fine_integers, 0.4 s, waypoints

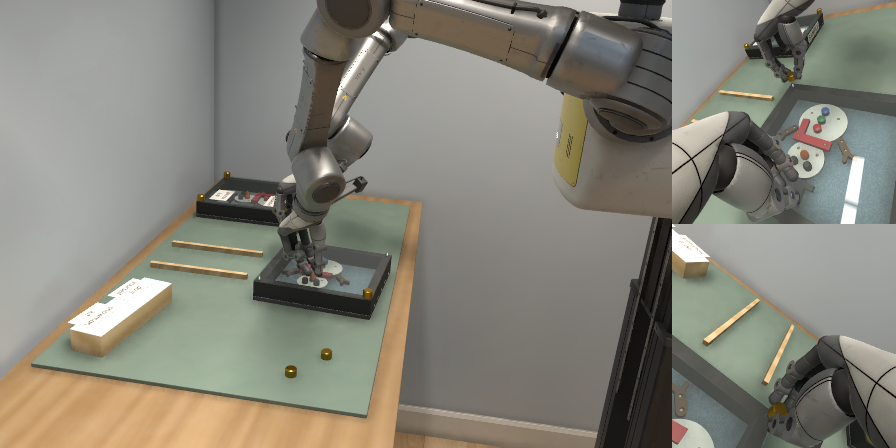R 624 -249 84, 0 0 -100, 100 -3 0, 10, tips 16 36 134, 27 62 136, 7 63 135, -11 46 60. L 543 -50 82, -25 -5 -97, -71 69 15, 5, tips 17 -40 135, 26 -61 135, 6 -61 135, -11 -43 71. Base. Camera 353 1172 635, 12 -93 -35, -99 -15 6
62353,-24888,8396,22513,21886,66,973,1616,3616,13438,2665,6161,13562,705,6258,13542,-1075,4622,6015,54303,-4967,8151,11461,-26510,-851,501,1673,-3985,13467,2570,-6113,13493,646,-6099,13522,-1054,-4329,7144,0,0,0

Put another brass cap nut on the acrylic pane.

62567,-24581,7964,22516,21889,68,0,1516,5516,12738,2365,5161,13162,605,5258,13043,-1073,4626,6008,54272,-4930,7374,11463,-26513,-861,499,1658,-3990,13468,2604,-6209,13531,645,-6105,13520,-1056,-4328,7154,-2,-4,4
